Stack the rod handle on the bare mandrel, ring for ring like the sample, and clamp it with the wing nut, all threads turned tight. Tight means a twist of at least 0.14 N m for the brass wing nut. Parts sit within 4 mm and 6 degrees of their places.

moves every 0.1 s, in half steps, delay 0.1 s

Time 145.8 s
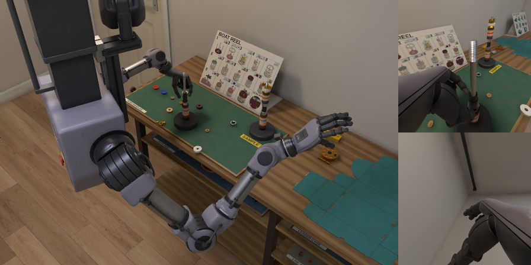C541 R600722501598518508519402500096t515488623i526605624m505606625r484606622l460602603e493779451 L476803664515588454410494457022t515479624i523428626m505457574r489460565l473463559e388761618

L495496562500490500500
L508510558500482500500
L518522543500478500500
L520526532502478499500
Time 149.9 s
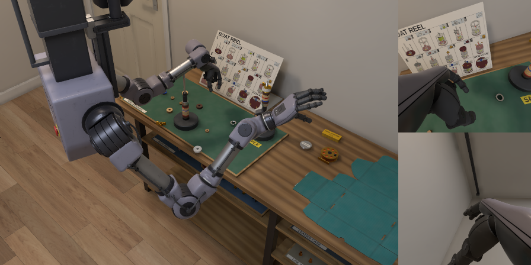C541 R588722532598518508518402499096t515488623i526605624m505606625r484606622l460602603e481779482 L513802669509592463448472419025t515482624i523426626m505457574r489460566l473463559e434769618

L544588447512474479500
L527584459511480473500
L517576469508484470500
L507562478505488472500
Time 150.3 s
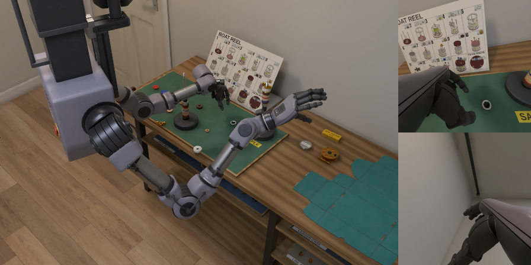C541 R588722532598518508519402499096t515488623i526605624m505606625r484606622l460602603e481779482 L523819658526593474461485409025t515482624i523425626m505457574r489460566l473463559e434776602

L503548483502492479500
L501532492501494484500
L500518497500498490500
L499508498501500494500
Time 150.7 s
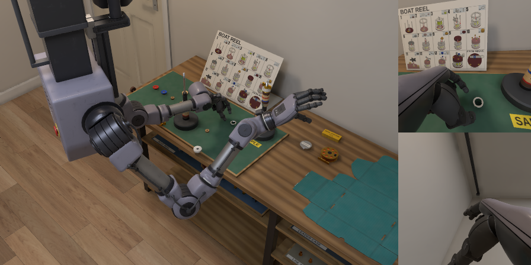C541 R588722532598518508519402500096t515488623i526605624m505606625r484606622l460602603e481779482 L525829655542588478466493406025t515482624i523425626m505457574r489460566l473463559e428780597

hold
hold
hold
hold
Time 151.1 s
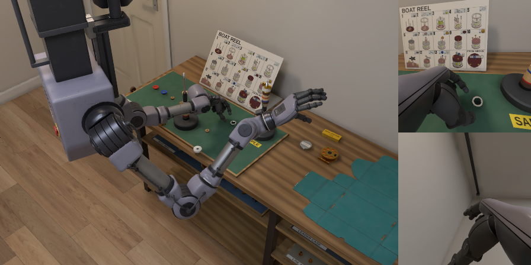C541 R588722532598518508519402499096t515488623i526605624m505606625r484606622l460602603e481779482 L525830654545587479466495406025t515482624i523425626m505457574r489460566l473463559e427781596

L506502501
L516504501
L527510501
L532518500
L526524499
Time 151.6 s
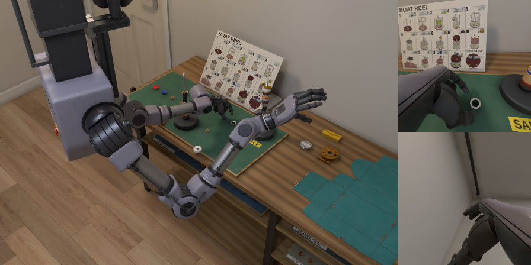C541 R588722532598518508519402499096t515488623i526605624m505606625r484606622l460602603e481779482 L529831655545587479466494406025t515482624i523425626m505457574r489460566l473463559e430779597

L519530499
L509528499
L503524500t500497500i500502500
L500516500t500495499i500504499
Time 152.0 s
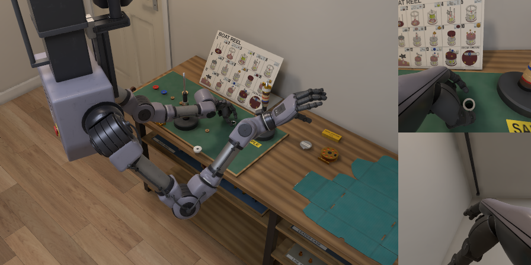C541 R588722532598518508519402499096t515488623i526605624m505606625r484606622l460602603e481779482 L533837654544587479466494406025t515482624i523425626m505457574r489460566l473463559e436775599

L500508500t500491498i499509498m500500498r500500498l500500499
L500504500t500499500i500502500m500499500r500500501l500500501
Lt500497500i500504500m500500499r500500499l500500499
Lt500503501i500496501m500500501r500500501l500500501
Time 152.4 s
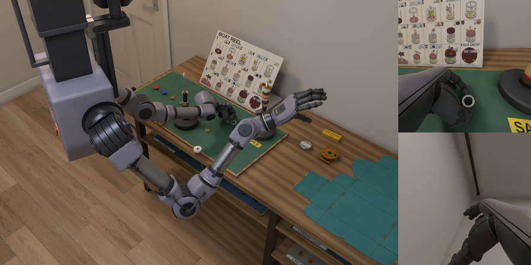C541 R588722532598518508519402499096t515488623i526605624m505606625r484606622l460602603e481779482 L533839654545587479466495406016t515475623i522432625m505456573r489460565l473463559e436774600

Lt500501501i500500501
Lt500498500i500503500
Lt500495500
Lt500495500i500506500
Lt500496500
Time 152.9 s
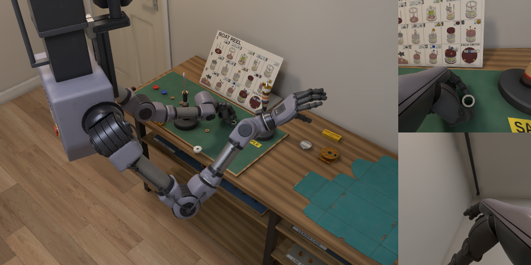C541 R588722532598518508519402499096t515488623i526605624m505606625r484606622l460602603e481779482 L533839654545587479466495406014t515475624i522434625m505456574r489460566l473463560e436774600

Lt500498499i500502499l500500499
Lt501492498i500507497m500500498r500500498l500500498
Lt501487496i499512495m500500497r500500497l500500497
Lt501487497i499512496m500500497r500500497
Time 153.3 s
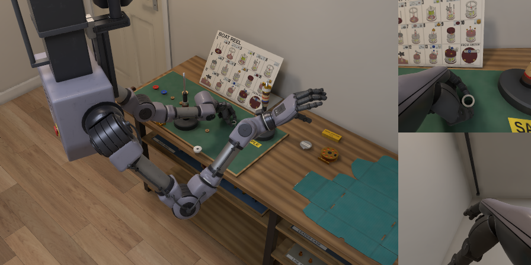C541 R588722532598518508519402499096t515488623i526605624m505606625r484606622l460602603e481779482 L533839654545587479466495406012t515473624i522435625m505456574r489460566l473463559e436774600

Lt502487497i499512497m500500497r500500497l500500498
Lm500500497r500500497l500500498
Li499512496m500500497r500500497l500500498
Li499513496m500500497r500500497l500500498
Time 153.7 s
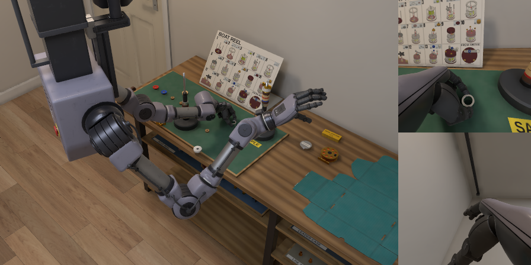C541 R588722532598518508519402499096t515488623i526605624m505606625r484606622l460602603e481779482 L533839654545587479466495406011t514472624i522436625m505456569r489460561l473463556e436774600

hold
Li499512496m500500497r500499498l500499498
L502500499
hold
Lt503487497m500499498r500499499l500499498
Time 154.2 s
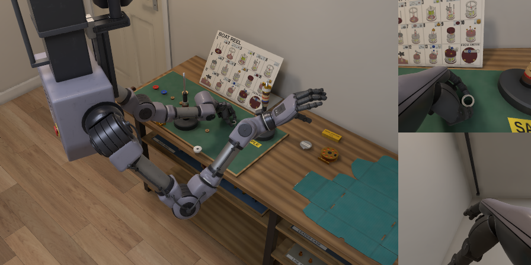C541 R588722532598518508519402499096t515488623i526605624m505606625r484606622l460602603e481779482 L533839654545587479466495406011t514472624i522436625m505456565r488459558l473462553e436774600

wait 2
L500490500r500499499l500499499
L500476503500498500500
L496454505
L495432506498500504500
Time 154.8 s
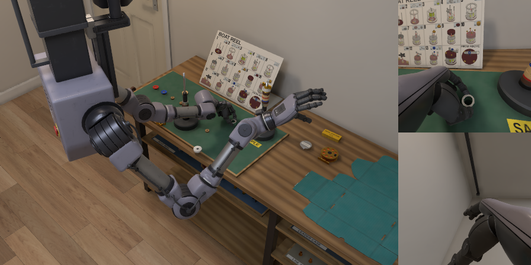C541 R588722532598518508519402499096t515488623i526605624m505606625r484606622l460602603e481779482 L533837655545587479466495406011t514472624i522436625m505455563r488458556l472460551e436775600

L486414512498504511500
L477402519496508515500
L466400524493510517500
L456402528491512516500
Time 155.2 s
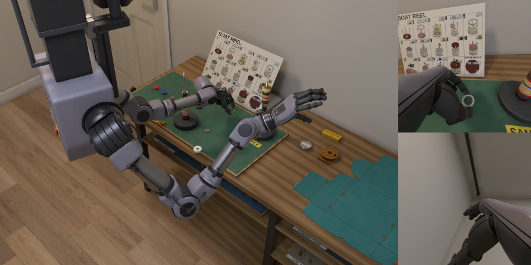C541 R588722532598518508519402500096t515488623i526605624m505606625r484606622l460602603e481779482 L530820657539589477465491407011t514472624i522436625m505455563r488457556l472460550e434776600

L448408531492516510500
L438414533492518503500
L429420535492518499500
L424428534493520493500
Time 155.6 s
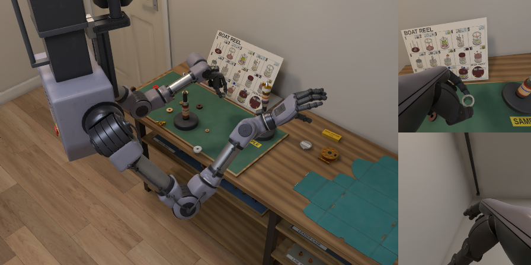C541 R588722532598518508519402500096t515488623i526605624m505606625r484606622l460602603e481779482 L519800663530590468456484412011t514472624i522436625m505455563r488457556l472460550e430776609

L419428534496522488500
L415432532498522487500
L412432527500522486500
L411434523502522486500
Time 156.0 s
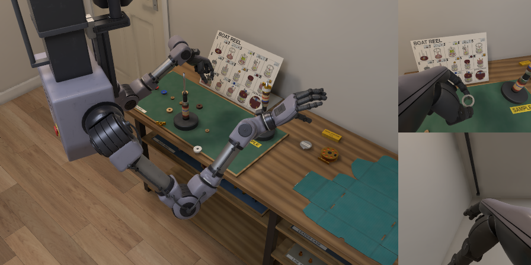C541 R588722532598518508519402500096t515488623i526605624m505606625r484606622l460602603e481779482 L502785669531587462443485419011t514472624i522436625m505455563r488457556l472460550e413777625

L411436516504520488500
L415440508503520491500
L426446498502518496500t504487497
L439454489503516500500
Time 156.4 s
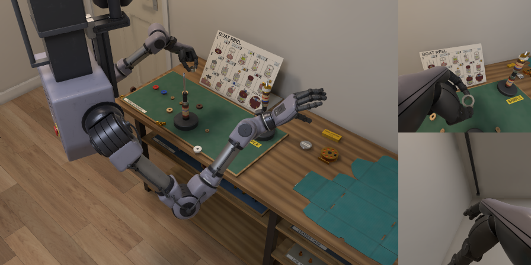C541 R588722532598519508519402500096t515488623i526605624m505606625r484606622l460602603e481779482 L486773672533586460432492427011t514472624i522436625m505455563r488457556l472460550e384768644

L461470479503512500500
L477482474503508500500
L491494477501504502500
L504502485
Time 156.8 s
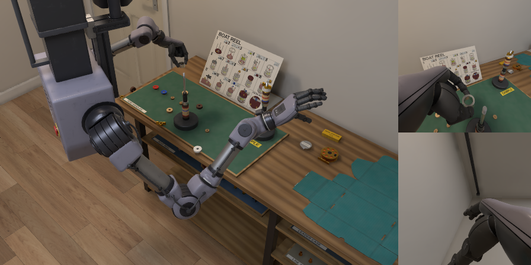C541 R588722532598518508519402499096t515488623i526605624m505606625r484606622l460602603e481779482 L474764668529587460424495435011t516472624i522436625m505455563r488457556l472460550e366753653

L507504493
hold
hold
hold
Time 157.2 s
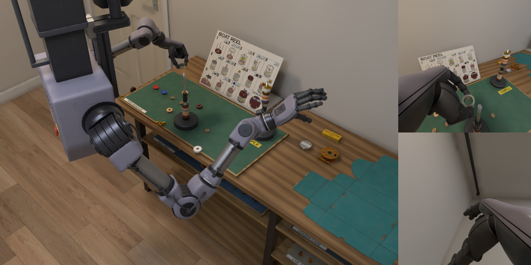C541 R588722532598518508519402499096t515488623i526605624m505606625r484606622l460602603e481779482 L474765666528587460424494436011t516472624i522436625m505455563r488457556l472460550e368756652

hold
L503500493
L505502487t501486496
L508504477
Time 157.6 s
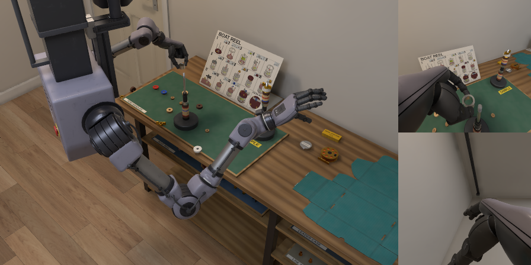C541 R588722532598518508519402499096t515488623i526605624m505606625r484606622l460602603e481779482 L474765666528587460424494436011t516472624i522436625m505455563r488457556l472460550e368756652

L510506476500500503500
L508504477
L509504482
L503506491
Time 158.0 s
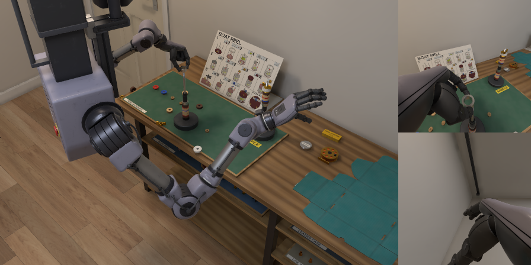C541 R588722532598518508519402499096t515488623i526605624m505606625r484606622l460602603e481779482 L476766661527587459424493436011t514472624i522436625m505455563r488457556l472460550e373763648

L502510496
L500518500
L500526500
L500538500t504487497
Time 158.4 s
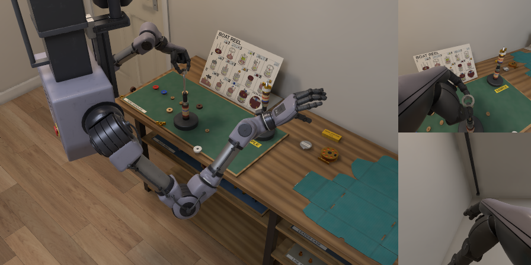C541 R588722532598518508519402499096t515488623i526605624m505606625r484606622l460602603e481779482 L477768660527587459424493436011t514472624i522436625m505455563r488457556l472460550e375766646

L500552500
L500564500
L500572500
L500566500
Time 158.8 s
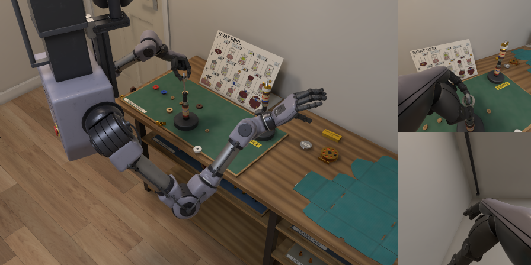C541 R588722532598518508519402499096t515488623i526605624m505606625r484606622l460602603e481779482 L477778660527587459424493436011t515472624i522436625m505455563r488457556l472460550e374771640

L500552500
L500536500
L500526500
L500518500
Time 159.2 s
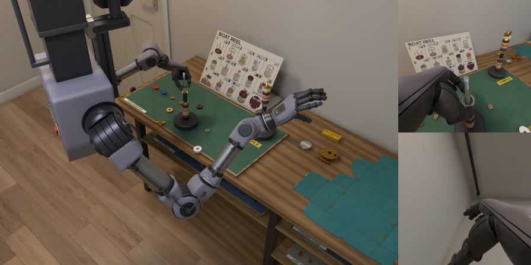C541 R588722532598518508519402499096t515488623i526605624m505606625r484606622l460602603e481779482 L477790660527587459424493436011t516472624i522436625m505455563r488457556l472460550e373776634

L500512500
L500508500
L500506500
L500506500
